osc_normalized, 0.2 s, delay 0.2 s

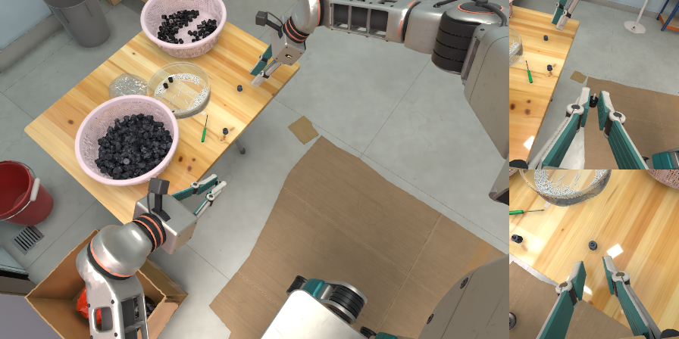R 654 -538 613, 38 32 -87, 65 -76 0, 28. L 501 -187 711, 0 -84 -55, -100 0 0, 13. Camera 275 -33 1383, 24 -32 -92, -79 -61 0

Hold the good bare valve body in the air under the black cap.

[0.062, 0.045, -0.077, -0.086, 0.096, 0.001, 0.61, 0.000, 0.000, 0.000, 0.000, 0.000, 0.000, 1.00]
